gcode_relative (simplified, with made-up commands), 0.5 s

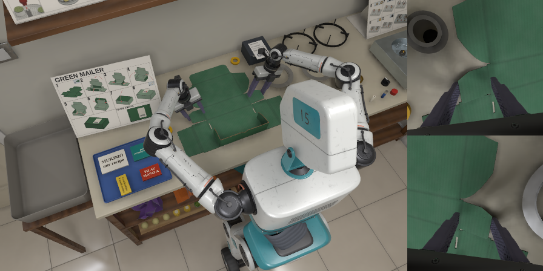R 585 -153 27, -1 28 -96, 2 -96 -28, 66. L 578 165 26, 1 -28 -96, 2 -96 28, 66. Base. Camera -202 395 1280, 46 -16 -87, -36 -93 -2

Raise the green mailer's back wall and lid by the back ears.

T1 G91 G1 X6.0 Y15.6 Z9.8 A13.2 B0.3 C0.0 S9.4
T2 G91 G1 X6.1 Y-14.8 Z10.0 A-12.9 B0.0 C-0.2 S11.6
